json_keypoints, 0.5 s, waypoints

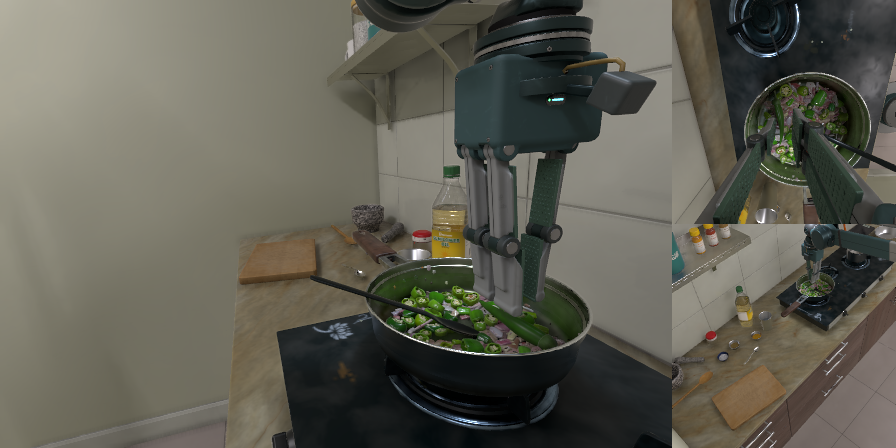R 1160 -3 193, 0 0 -100, -99 -17 0, 28. Camera 971 -313 345, 3 97 -24, 100 -5 -8
{"arm": {"points": [1160.8, -3.3, 313.2, 1184.0, 0.7, 193.1, 1136.6, -7.5, 193.3]}}

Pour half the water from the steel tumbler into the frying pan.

{"arm": {"points": [1143.5, 96.5, 363.2, 1206.9, 87.6, 246.5, 1096.3, 56.3, 245.5]}}
